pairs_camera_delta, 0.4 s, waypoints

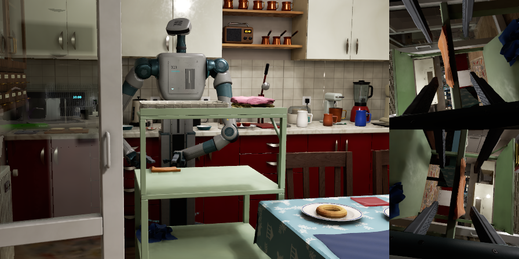R -234 222 2425, 53 18 -83, 2 -98 -20, 80. L -117 222 2446, -12 20 -97, -2 98 20, 80. Base. Camera 1301, 1 -99 -12

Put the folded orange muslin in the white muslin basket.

R: position x=+0 y=-4 z=+0 rotation rx=-1.2 ry=+0.0 rz=-0.4 | L: position x=+0 y=-5 z=+0 rotation rx=-1.6 ry=+0.0 rz=+0.0 | base forward=+0 left=+0 turn_left=+0.0
